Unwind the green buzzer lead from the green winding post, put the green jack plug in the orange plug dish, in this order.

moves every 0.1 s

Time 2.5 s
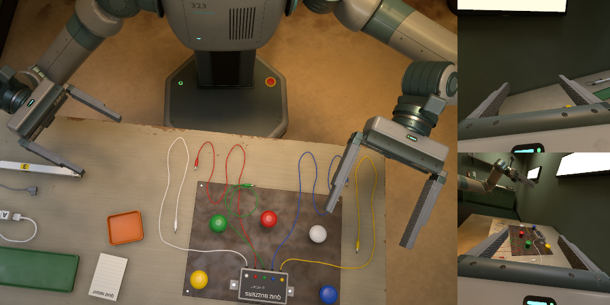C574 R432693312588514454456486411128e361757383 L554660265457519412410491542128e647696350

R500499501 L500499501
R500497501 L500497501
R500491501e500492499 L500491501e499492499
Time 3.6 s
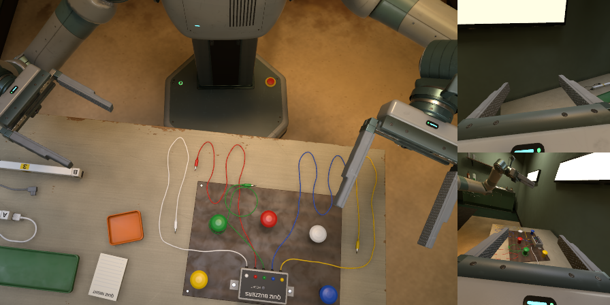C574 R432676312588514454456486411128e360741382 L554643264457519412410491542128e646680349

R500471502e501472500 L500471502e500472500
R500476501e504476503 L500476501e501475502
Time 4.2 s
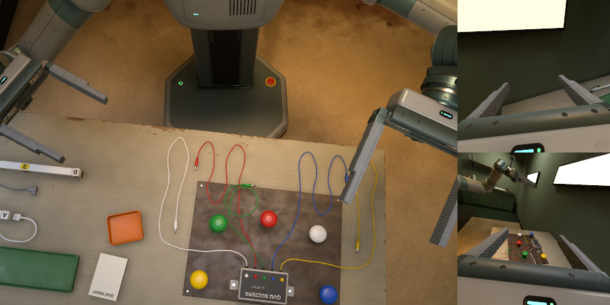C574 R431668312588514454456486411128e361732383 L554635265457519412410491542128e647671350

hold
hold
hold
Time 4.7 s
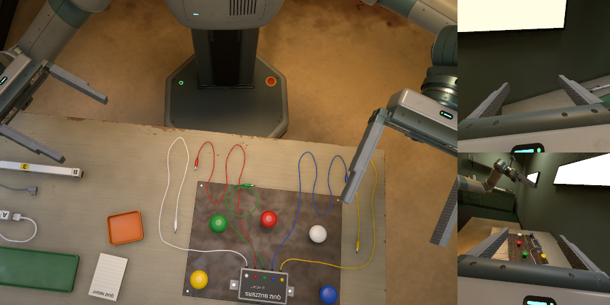C574 R432668313588514454456487411128e361732383 L554635265457520412410491542128e647671351

B474522500
L505496507 B465530501
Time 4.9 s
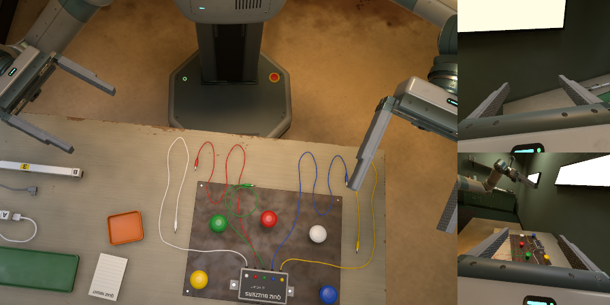C574 R437668319588514454456487411128e365732388 L559635272457520412410491542128e651671356

B458536501
B454539501
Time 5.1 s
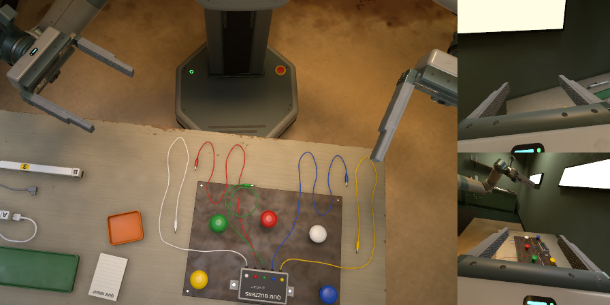C574 R446668329588514454456486411128e373732397 L569635282457519412409491542128e659671365

B453540501
B456537501
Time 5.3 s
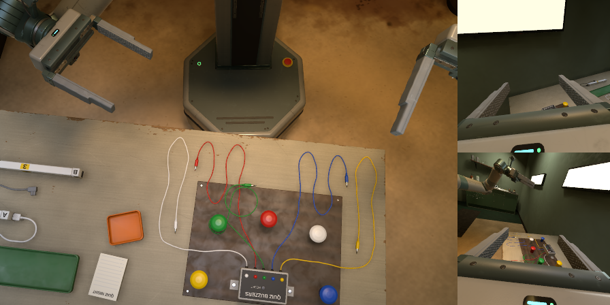C574 R454668339588514454456486411128e381732407 L577635292458519412409491541128e667671375

B462532501
B470526500
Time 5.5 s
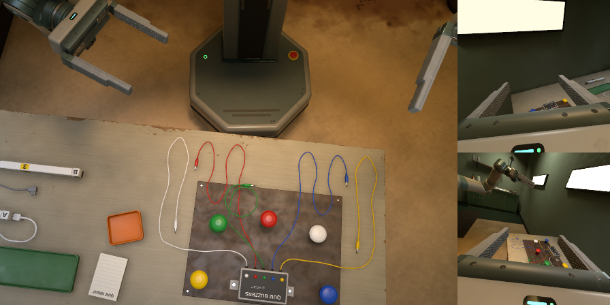C574 R461668347588514454456486411128e388732415 L584634300458519411409491541128e674671384

B479518500
hold
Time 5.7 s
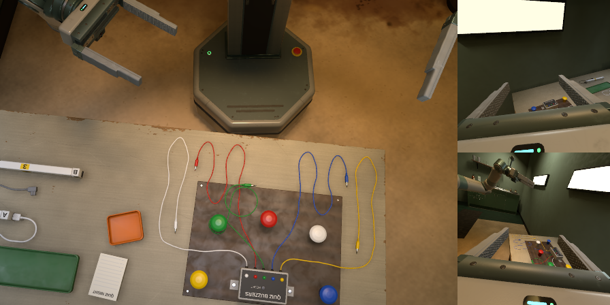C574 R465668351588514454456486411128e393732420 L588635304458519411409491541128e678671388

hold
hold
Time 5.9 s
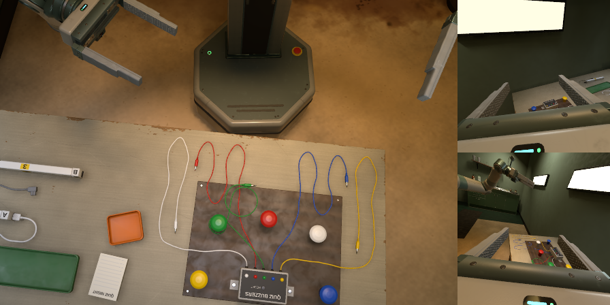C574 R464668350588514454456486411128e393732420 L587635303458519412409491541128e679671389

hold
hold
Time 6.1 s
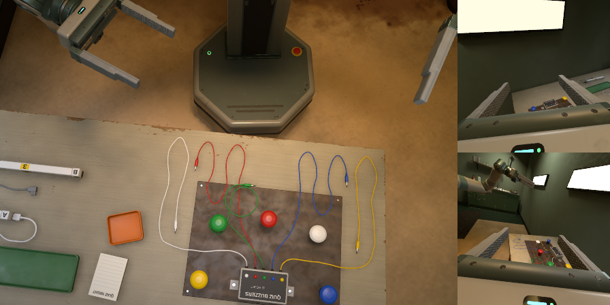C574 R463668349588514454456486411128e393732420 L586635302458520412409491541128e679671389

hold
hold
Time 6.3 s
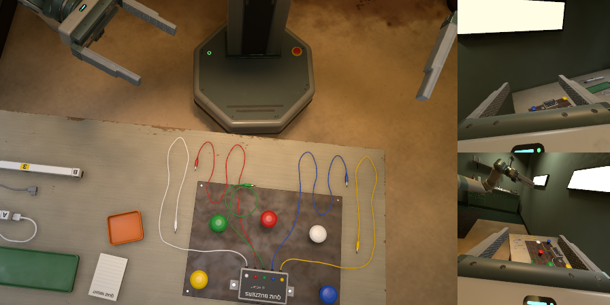C574 R464668350588514454456486411128e393732420 L587635303458519411409491541128e679671389

hold
hold
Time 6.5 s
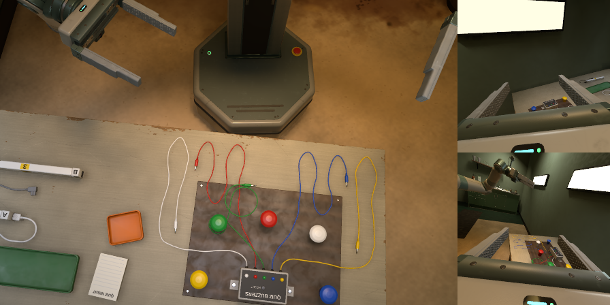C574 R464668350588514454456486411128e393732420 L587635303458519412409491541128e679671389

hold
hold
R508509495500500503500
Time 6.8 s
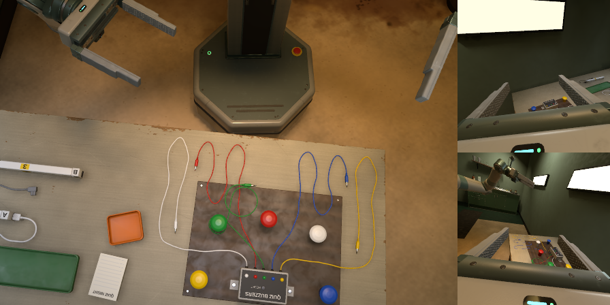C574 R464668350588514454456486411128e393732420 L587635303458519412409491541128e679671389

R517519488500499507490
R528533478500499512500
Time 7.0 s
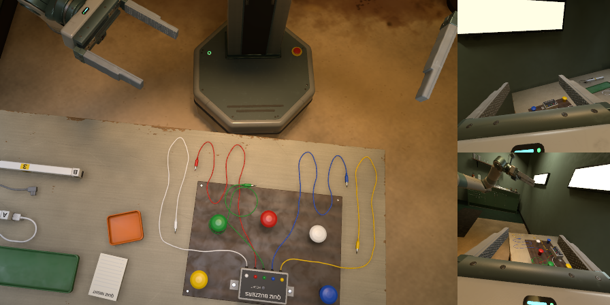C574 R466670349588516454457485411128e393732420 L587635303458519411409491541128e679671389

R536542472500499515476
R540549468500499517500
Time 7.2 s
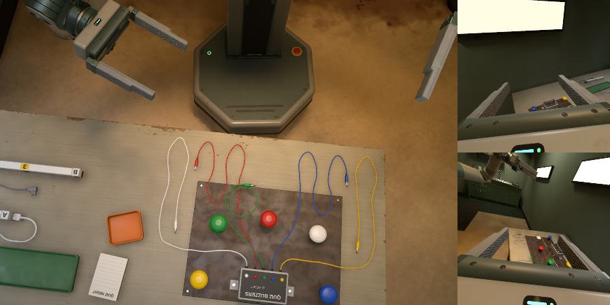C574 R471676344586523455459482411128e393731417 L587635303458519411409491541128e679671389

R543552466499499519460
R543554465499499519466e517500464
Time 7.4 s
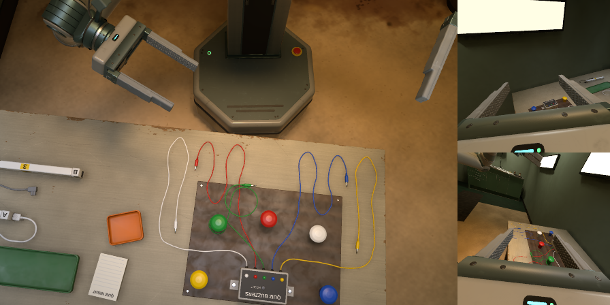C574 R477684339584531456461478410090e395731412 L587635303458519411409491541128e679671389

R543555465499499520479e522502461
R542556465500499520500e527504460
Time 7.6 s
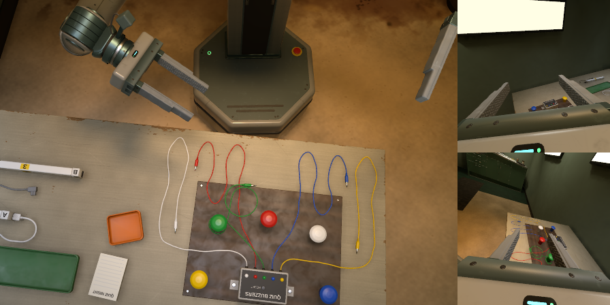C574 R484693333581539456464474410069e398731407 L587635303458519411409491541128e679671389

R542556466500499520482e531505460
R541557466500499520500
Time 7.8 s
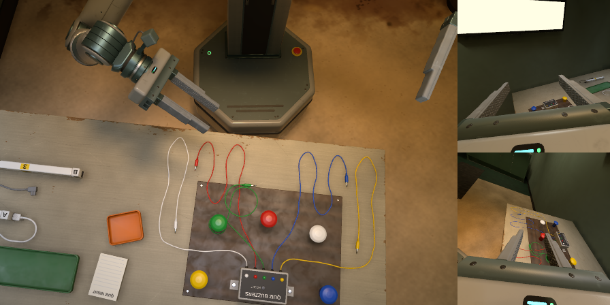C574 R491702327577547457468470410051e402732401 L587635303458519411409491541128e679671389

R540558467499499520487
R539559468499499520500
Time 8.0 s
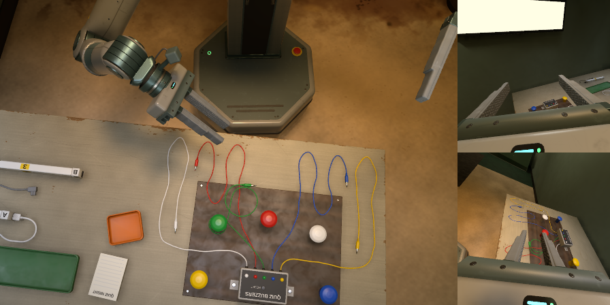C574 R497711322572555458472467410038e407733395 L587635303458519411409491541128e679671389

R537560469499499519492
R534562471500499519500
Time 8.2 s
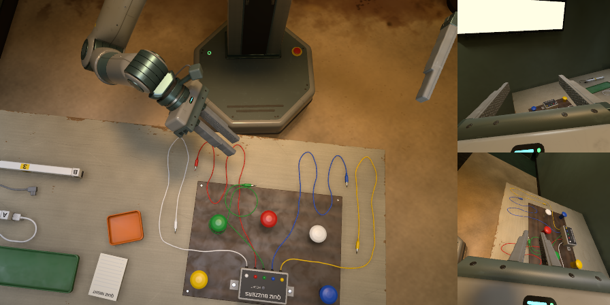C574 R503720317566562458476464410030e413734390 L587635303458519411409491541128e679671389

R529562474500500519500
R523556480499500517500e531509485
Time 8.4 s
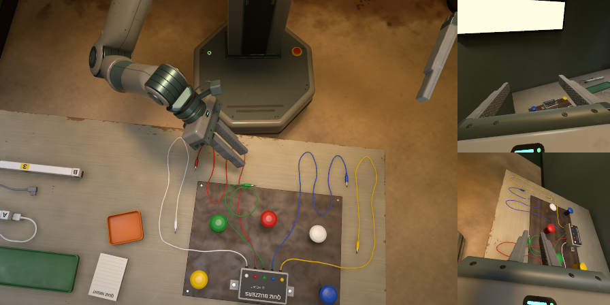C574 R508730312560568458481462410030e418735386 L587635303458519411409491541128e679671389

R516547486499500513500e524509491
R509531492499500509500e516507496
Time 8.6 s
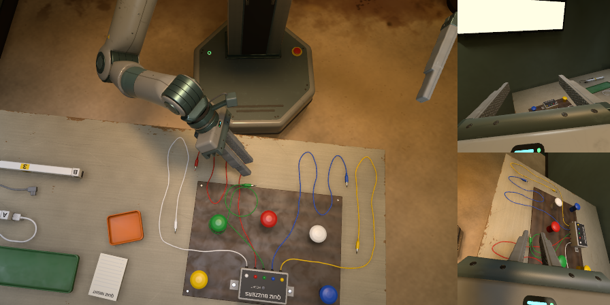C574 R512738309554573458484460410030e423737385 L587635303458519411409491541128e679671389

hold
R501506499500500502500
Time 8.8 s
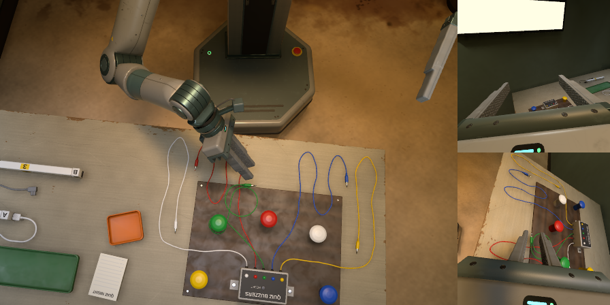C574 R513742308551575458485459410030e424737384 L587635303458519411409491541128e679671389

hold
hold
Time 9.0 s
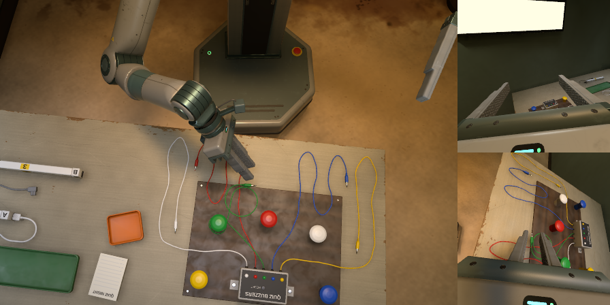C574 R513743308551575458486459410030e425737384 L587635303458519411409491541128e679671389

hold
R499499501
hold
R498498502
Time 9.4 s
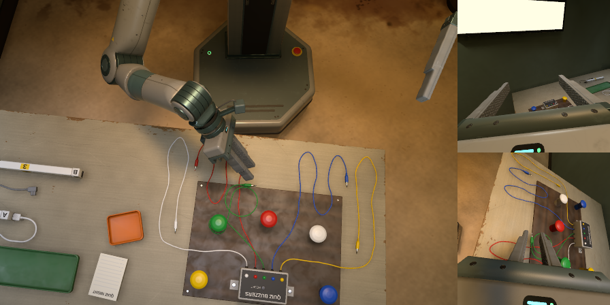C574 R513743308551575458486459410030e425737384 L587635303458519412409491541128e679671389

hold
hold
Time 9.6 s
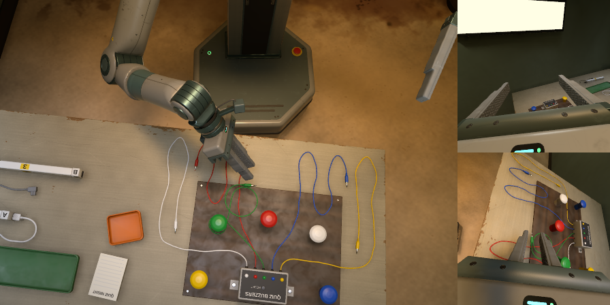C574 R513743309551575458486459410030e424737384 L587635303458519412409491541128e679671389

hold
R502506498500500500488
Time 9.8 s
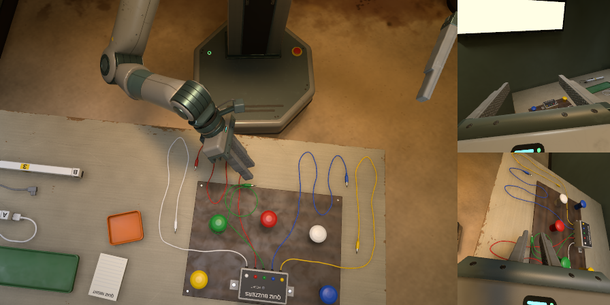C574 R512743309551575458486459410028e424737384 L587635303458519412409491541128e679671389

R505513495500500500486
R507521492
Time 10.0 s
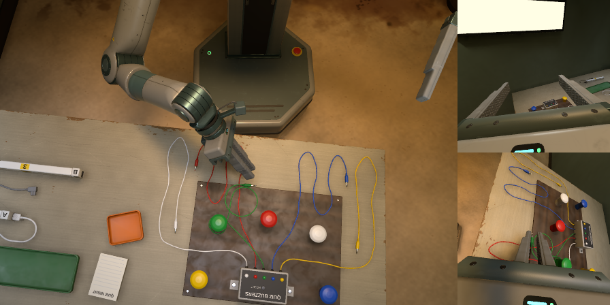C574 R513745308551575458486460410016e425738385 L587635303458519411409491541128e679671389

R506525490
R503525489
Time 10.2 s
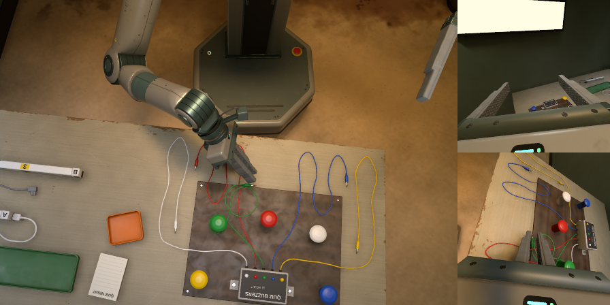C574 R515749306551575458486460410016e426739385 L587635303458519411409491541128e679671389

R501523490
R500518492
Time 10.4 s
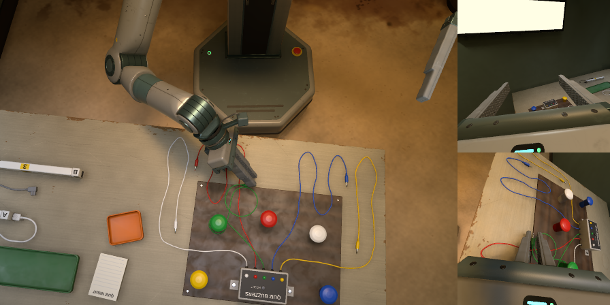C574 R515753304551575458486460410016e427740386 L587635303458519412409491541128e679671389

R500514495
R500508497
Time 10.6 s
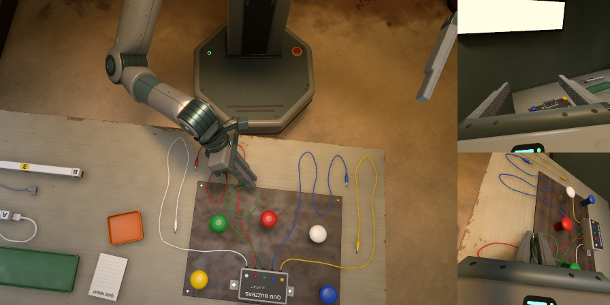C574 R515755303551575458486460410016e427740387 L587635303458519412409491541128e679671389

hold
hold
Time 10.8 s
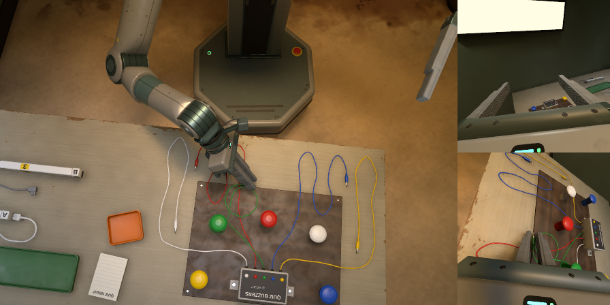C574 R515756303551575458486460410016e427741387 L587635303458519412409491541128e679671389

R499499501500500499484
hold
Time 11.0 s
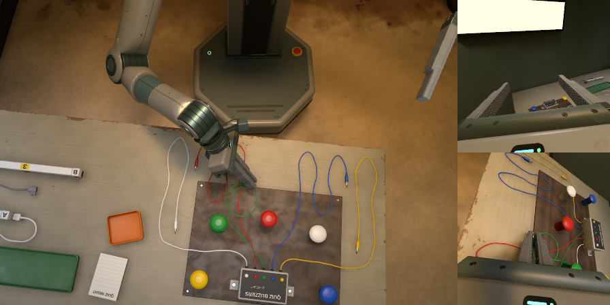C574 R515756303551575458486460410008e427741387 L587635303458519412409491541128e679671389

hold
hold
R499498501
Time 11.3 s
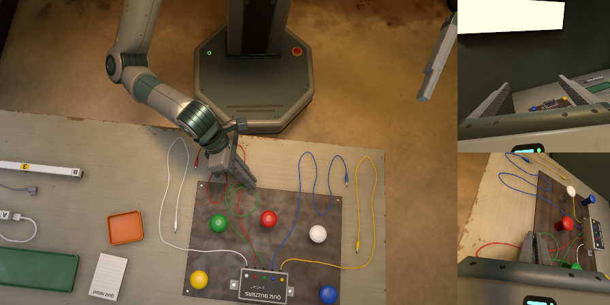C574 R515756303551575458486460410007e427741387 L587635303458519412409491541128e679671389

R499491501
R499482500
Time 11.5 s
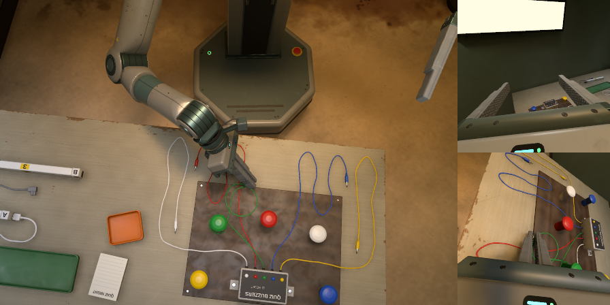C574 R515755303551575458486460410007e427740387 L587635303458519412409491541128e679671389

R499469500e503491485
R500459499e504487479
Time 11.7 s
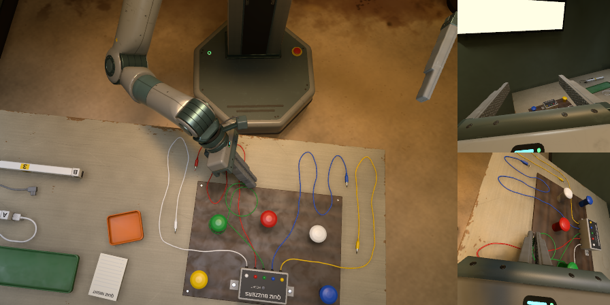C574 R515752303551575458485460410007e427739385 L587635303458519411409491541128e679671389

R500452498e505483475
R500452498
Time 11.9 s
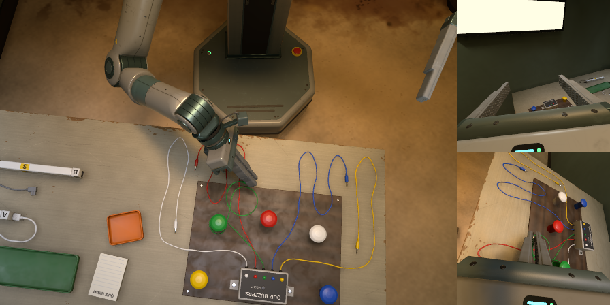C574 R515745302551575458485460410007e428737382 L587635303458519411409491541128e679671389

R500464499
R500479500
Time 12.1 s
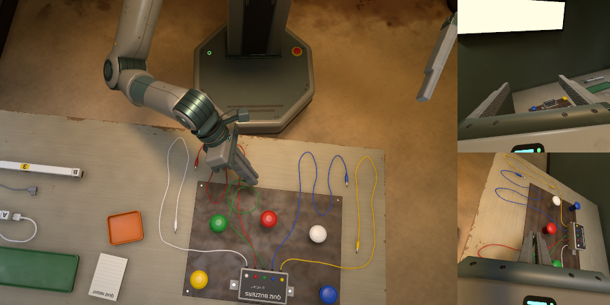C574 R515738302551575458485460410007e428734378 L587635303458519411409491541128e679671389

hold
hold
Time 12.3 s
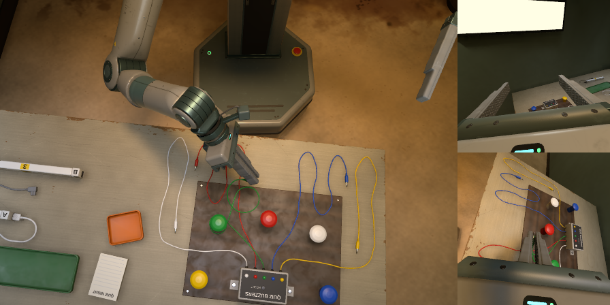C574 R515736302551575458486460410007e428733377 L587635303458519412409491541128e679671389

hold
hold
R500480499
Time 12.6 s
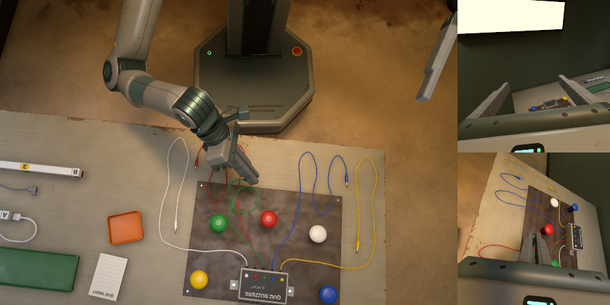C574 R515736302551575458486460410007e428733377 L587635303458519412409491541128e679671389

R500461496500501500500
R501440493500502499500e510473468
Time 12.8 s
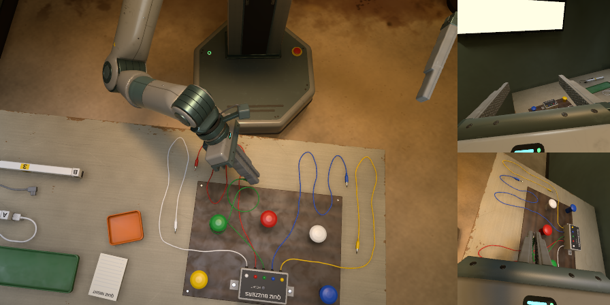C574 R515732301551575458485460410007e429731374 L587635303458519411409491541128e679671389

R502431491500504497500
R502425488501507493500
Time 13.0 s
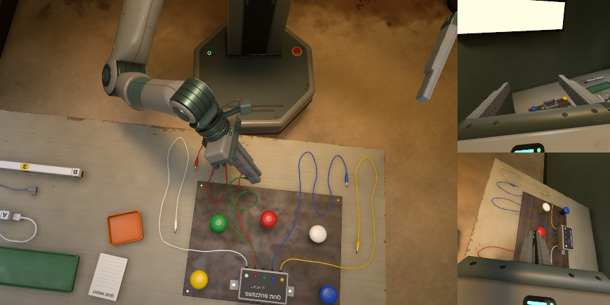C574 R515721300551574457483460410007e430726369 L587635303458519411409491541128e679671389

R503422487501509490500
R503421485502510488500e518468468
